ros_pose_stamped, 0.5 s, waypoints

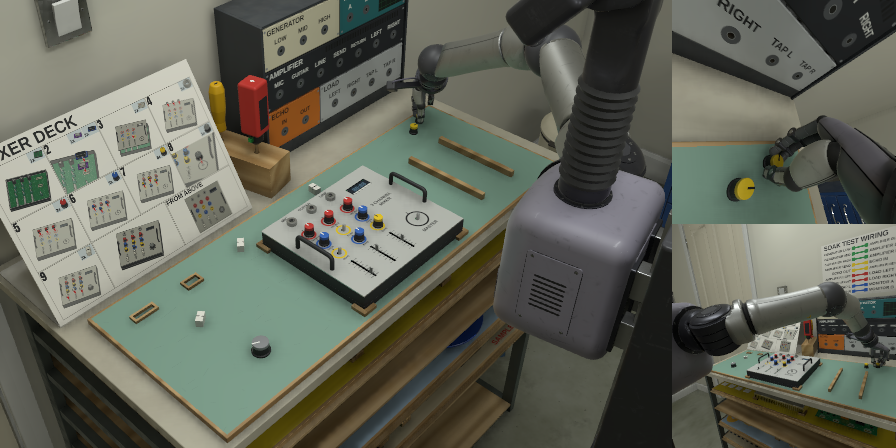R 543 -548 29, 0 0 -100, 54 -84 0, 11, tips 12 23 105, 20 46 105, 5 47 106, -8 34 55. Base. Camera -123 820 970, 42 -65 -64, -84 -54 0
pose: {position: {x: 0.5426, y: -0.5478, z: 0.0294}, orientation: {x: -0.959, y: -0.284, z: 0.001, w: 0.002}}
gripper: {position: 0.0114}
thumb: {thumb_x: 0.0120, thumb_y: 0.0228, thumb_z: 0.1050}
index: {index_x: 0.0201, index_y: 0.0462, index_z: 0.1054}
middle: {middle_x: 0.0052, middle_y: 0.0474, middle_z: 0.1062}
ring: {ring_x: -0.0083, ring_y: 0.0341, ring_z: 0.0552}
base: {forward: 0.0000, left: 0.0000, turn_left: 0.000}

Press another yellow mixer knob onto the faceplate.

pose: {position: {x: 0.5415, y: -0.5403, z: 0.0496}, orientation: {x: -0.958, y: -0.286, z: 0.001, w: 0.002}}
gripper: {position: 0.0000}
thumb: {thumb_x: 0.0140, thumb_y: 0.0384, thumb_z: 0.1008}
index: {index_x: 0.0183, index_y: 0.0386, index_z: 0.1029}
middle: {middle_x: 0.0049, middle_y: 0.0426, middle_z: 0.1028}
ring: {ring_x: -0.0082, ring_y: 0.0341, ring_z: 0.0523}
base: {forward: 0.0001, left: 0.0001, turn_left: 0.000}
